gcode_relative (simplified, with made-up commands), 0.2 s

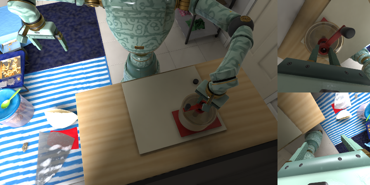R 405 -354 374, 0 0 -100, 0 -100 0, 110. L 575 318 245, 0 -1 -100, -66 -75 1, 31. Base. Camera 888 82 940, -45 -6 -89, -8 100 -3

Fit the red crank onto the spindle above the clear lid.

T2 G91 G1 X-1.0 Y-0.8 Z-2.5 A0.0 B0.0 C0.0 S22.8
